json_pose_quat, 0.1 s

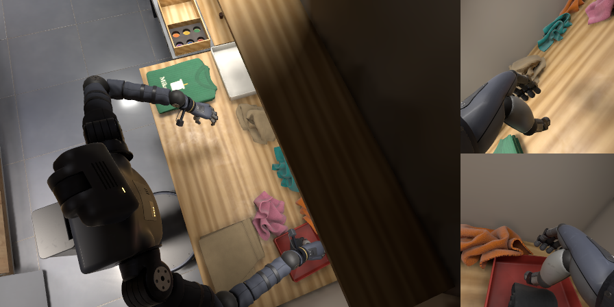R 700 -357 873, 39 17 -91, 89 -32 32, 53, tips 15 13 125, 21 81 125, 4 81 125, -12 82 122, -27 82 110. L 442 339 924, 8 -4 -100, -90 42 -9, 50, tips 15 -14 124, 21 -79 125, 4 -79 125, -13 -79 122, -28 -81 110. Base. Camera 258 -191 2136, 18 27 -95, 92 -38 7
{"right": {"position": [0.700, -0.357, 0.873], "rotation": [0.049, 0.786, 0.579, 0.209], "gripper": 0.053, "thumb": [0.015, 0.013, 0.125], "index": [0.021, 0.081, 0.125], "middle": [0.004, 0.081, 0.125], "ring": [-0.012, 0.082, 0.122], "little": [-0.027, 0.082, 0.110]}, "left": {"position": [0.442, 0.339, 0.924], "rotation": [0.021, -0.537, 0.842, -0.039], "gripper": 0.050, "thumb": [0.015, -0.014, 0.124], "index": [0.021, -0.079, 0.125], "middle": [0.004, -0.079, 0.125], "ring": [-0.013, -0.079, 0.122], "little": [-0.028, -0.081, 0.110]}, "base": [0.000, 0.000, 0.000]}

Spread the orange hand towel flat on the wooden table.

{"right": {"position": [0.719, -0.364, 0.871], "rotation": [0.036, 0.793, 0.550, 0.259], "gripper": 0.042, "thumb": [0.015, 0.019, 0.125], "index": [0.021, 0.072, 0.125], "middle": [0.004, 0.072, 0.125], "ring": [-0.012, 0.077, 0.122], "little": [-0.027, 0.076, 0.110]}, "left": {"ring": [-0.013, -0.078, 0.122]}}
